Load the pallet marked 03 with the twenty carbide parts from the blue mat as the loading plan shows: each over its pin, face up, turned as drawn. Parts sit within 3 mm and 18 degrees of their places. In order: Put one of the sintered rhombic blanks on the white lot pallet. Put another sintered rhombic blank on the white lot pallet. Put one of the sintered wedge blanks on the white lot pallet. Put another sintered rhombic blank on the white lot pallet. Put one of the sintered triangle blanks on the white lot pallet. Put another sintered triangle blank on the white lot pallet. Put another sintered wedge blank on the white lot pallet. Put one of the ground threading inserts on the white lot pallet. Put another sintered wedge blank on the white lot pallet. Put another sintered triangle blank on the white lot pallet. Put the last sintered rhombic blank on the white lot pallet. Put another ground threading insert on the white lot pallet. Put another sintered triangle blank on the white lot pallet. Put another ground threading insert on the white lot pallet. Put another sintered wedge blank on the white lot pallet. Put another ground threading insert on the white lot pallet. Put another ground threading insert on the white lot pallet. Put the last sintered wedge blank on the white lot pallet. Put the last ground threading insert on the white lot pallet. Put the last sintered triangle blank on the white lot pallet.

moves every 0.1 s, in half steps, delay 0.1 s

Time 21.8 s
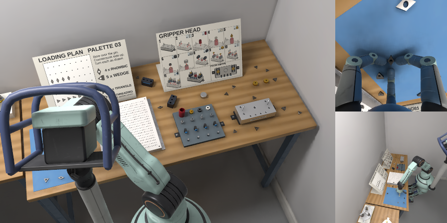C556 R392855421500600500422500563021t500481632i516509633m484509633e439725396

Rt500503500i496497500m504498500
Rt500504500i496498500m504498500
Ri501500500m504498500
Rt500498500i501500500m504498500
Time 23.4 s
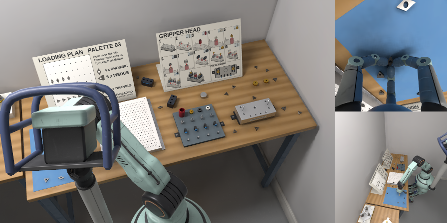C556 R392853421500600500422500563012t500484632i511507632m489506632e440723396

R559472563500480500500
R578474582500474500500
R588476590500472500500
R590480590502472498500
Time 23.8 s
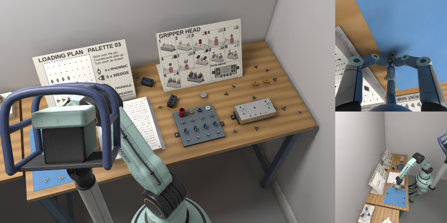C556 R404847434500600499414500551012t500484632i511507632m489506632e450719400

R588484590502472498500
R584488588502472498500
R567498571502478498500
R546508548500484498500
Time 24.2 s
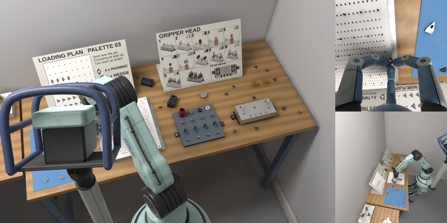C556 R425843456499600500405499530012t500484632i511507632m489506632e462718408

R523514523
R508516506
R500510500
R500506500i495495496m504498497
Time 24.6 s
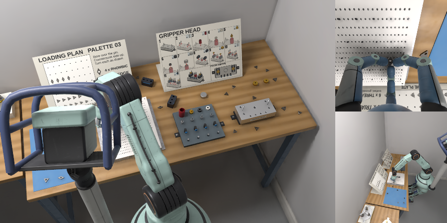C556 R430846461500600499403500525012t500484632i511507632m489506632e462720411

hold
hold
hold
R498504500
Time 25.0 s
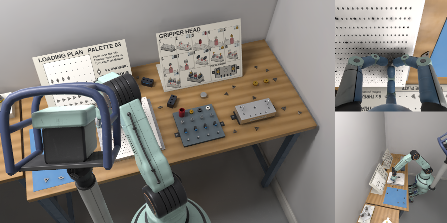C556 R430846461500600500403500525012t500484632i511506632m489507632e462721411

R496508500
R496508500
R498508500
R500506500
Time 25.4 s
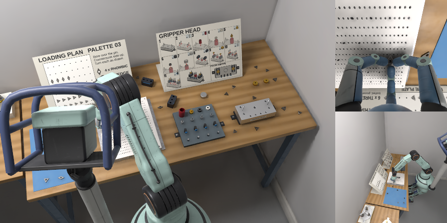C556 R429848461500600500403500525012t500484632i511506632m489507632e461722412

hold
hold
Rt500504498i496496497m503498498
Rt500501499i499499499m501499499
Rt500499500i501501500m499501500
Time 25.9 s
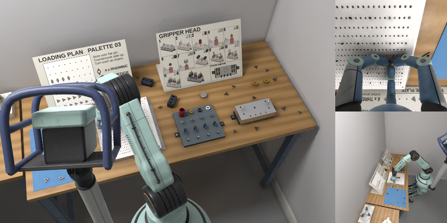C556 R429848461500600500403500525012t500484632i511506632m489507632e461722412

Rt500497500i502501500m498501500
hold
Rt500499500i503502500m497502500
Rt500501500
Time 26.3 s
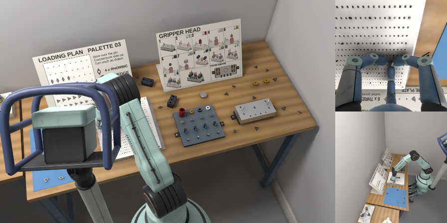C556 R429848461500600500403500525017t500481632i513507632m487508632e461722412

R500498500
R500496500m499500500
R500492500m499500501
R500490500
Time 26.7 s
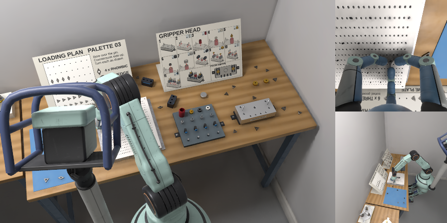C556 R429848461500600500403500525019t500482632i515508632m485509632e461722412

hold
R500498500
hold
hold
R496492498t500495500i505503500m495503500
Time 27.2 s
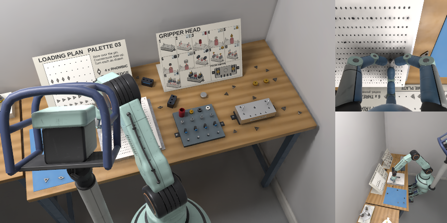C556 R429847461500600500403500525019t500482632i515508632m485509633e462721411

R490486492500502500500
R475484475500508500500
R456486454500516500500
R435490433500524500500
